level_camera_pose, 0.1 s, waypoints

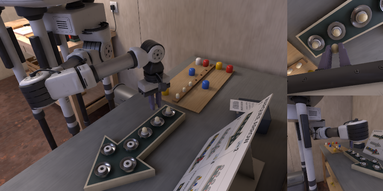R 10 484 639, 1 100 0, -86 1 -51, 17. Base. Camera 597, -4 56 83, 100 7 0
R503621410501600500414501449017 B500500500

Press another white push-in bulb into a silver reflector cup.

R491621393500600500414500449000 B501500500
